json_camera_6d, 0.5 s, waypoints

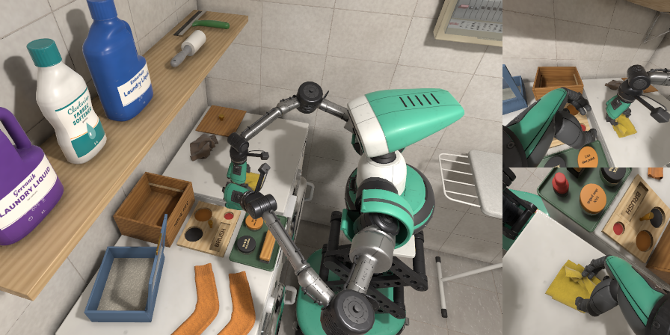R -19 40 1376, 21 13 97, -28 96 -6, 45, tips 15 20 124, 24 77 126, 6 83 127, -10 40 66, -22 39 59. L -31 74 1114, 19 3 98, 96 20 -19, 36, tips 15 -22 124, 24 -72 125, 6 -72 126, -10 -40 66, -22 -39 59. Base. Camera 1043, 0 -71 -70
{"right": {"position": [-0.019, 0.040, 1.376], "rotation": [0.936, 0.255, -0.241, -0.278, 0.959, -0.063], "gripper": 0.045, "thumb": [0.015, 0.020, 0.124], "index": [0.024, 0.077, 0.126], "middle": [0.006, 0.083, 0.127], "ring": [-0.010, 0.040, 0.066], "little": [-0.022, 0.039, 0.059]}, "left": {"position": [-0.031, 0.074, 1.114], "rotation": [0.199, -0.980, -0.012, 0.961, 0.198, -0.192], "gripper": 0.036, "thumb": [0.015, -0.022, 0.124], "index": [0.024, -0.072, 0.125], "middle": [0.006, -0.072, 0.126], "ring": [-0.010, -0.040, 0.066], "little": [-0.022, -0.039, 0.059]}, "base": [0.000, 0.000, 0.000]}

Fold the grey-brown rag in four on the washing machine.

{"right": {"position": [-0.030, -0.006, 1.358], "rotation": [0.841, 0.413, -0.350, -0.517, 0.804, -0.295], "gripper": 0.038, "thumb": [0.015, 0.020, 0.124], "index": [0.024, 0.074, 0.125], "middle": [0.006, 0.074, 0.125], "ring": [-0.010, 0.040, 0.066], "little": [-0.021, 0.040, 0.059]}, "left": {"position": [-0.031, 0.074, 1.114], "rotation": [0.199, -0.980, -0.012, 0.961, 0.198, -0.192], "gripper": 0.036, "thumb": [0.015, -0.021, 0.124], "index": [0.024, -0.072, 0.125], "middle": [0.006, -0.073, 0.125], "ring": [-0.010, -0.040, 0.066], "little": [-0.021, -0.039, 0.059]}, "base": [0.000, 0.000, 0.000]}
